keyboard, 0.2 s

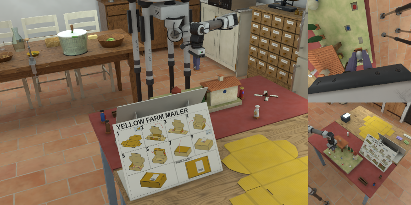R 213 656 1704, -1 100 1, -38 -1 93, 17. Base. Camera 847, -2 46 89, 100 5 0

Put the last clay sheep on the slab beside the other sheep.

> a5 f44 w4 x17
